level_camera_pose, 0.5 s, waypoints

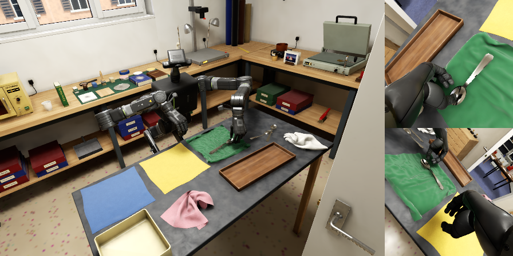R -118 707 1073, 0 100 0, 83 0 -56, 21, tips 15 29 124, 21 64 125, 4 65 125, -12 65 121, -28 66 110. L 170 774 1063, -21 94 27, -21 -31 93, 21, tips 15 -29 125, 24 -65 125, 6 -65 126, -10 -40 66, -22 -39 60. Base. Camera 823, -4 54 84, 100 8 0
R471677518500600500583500444021t500500500i500500500m500500500r500500500l500500500 L542693516479594527479469593021t500500500i500500500m500500500r500500500l500500500 B500500500

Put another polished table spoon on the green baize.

R471677518500600500583500444020 L583689538490599508437487576043t500510500i500490501m500490500
